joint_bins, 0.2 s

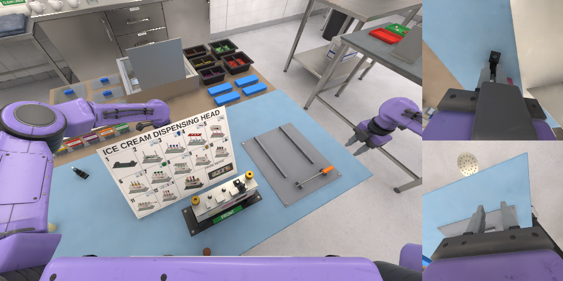R joints 103 68 51 65 -50 -81 -92, 508 -577 91, 0 0 -100, -96 -30 0, 36. L joints 97 26 48 74 -52 -65 -36, 574 194 27, 0 0 -100, -100 6 0, 14. Torso joints 813. Base. Head 0 55. Camera 122 0 693, 58 0 -82, 0 -100 0

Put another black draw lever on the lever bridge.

128 129 128 129 128 128 128 98 145 133 127 141 136 118 134 0 128 128 128 128 128 128
